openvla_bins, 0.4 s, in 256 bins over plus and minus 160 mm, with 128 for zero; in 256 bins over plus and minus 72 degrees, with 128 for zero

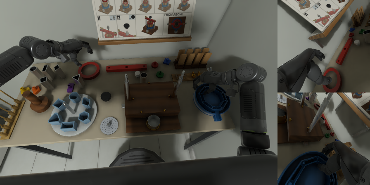R 315 -14 673, 0 52 85, -76 -55 33, 33, tips 16 22 124, 23 71 125, 6 70 125, -10 42 56, -22 42 51. L -273 -176 668, 13 32 94, -50 84 -22, 70, tips 15 -4 124, 23 -89 125, 6 -89 125, -10 -41 65, -22 -39 59. Base. Head -4 57. Camera 658, 0 -53 -85

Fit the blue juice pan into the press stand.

80 158 91 129 127 129 48 128 127 128 128 128 128 128 128 128 128 128 128 128 128 128 128 128 128 128 128 128 185 128 128 128 128 128 128 128 128 128 128 128 128 128 128 128 128 128 128 128 128
